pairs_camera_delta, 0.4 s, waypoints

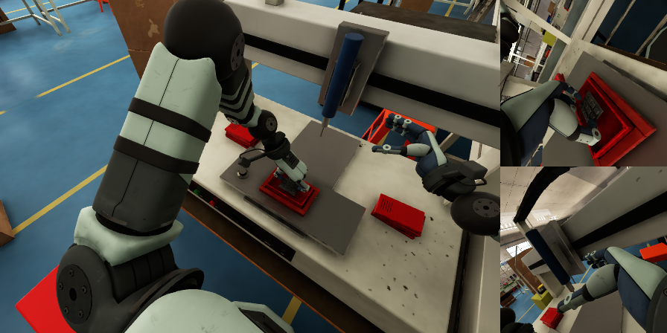R 283 -70 467, -81 -40 43, 57 -71 41, 81, tips 13 -10 103, 18 89 104, 3 90 105, -11 90 102. L 112 52 627, 8 54 84, -80 -47 37, 29, tips 13 -12 91, 13 -69 92, 6 -38 53, -8 -36 47. Camera 584, 0 -62 -79

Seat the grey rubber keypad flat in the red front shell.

R: position x=+0 y=+0 z=+0 rotation rx=+0.1 ry=+0.0 rz=+0.0 | L: position x=+2 y=+0 z=+3 rotation rx=+0.0 ry=+0.1 rz=+0.2 grip=-15 thumb thumb_x=+0 thumb_y=-7 thumb_z=-2 index index_x=+1 index_y=+10 index_z=-2 middle middle_x=+0 middle_y=+0 middle_z=+0 ring ring_x=+0 ring_y=+0 ring_z=+0
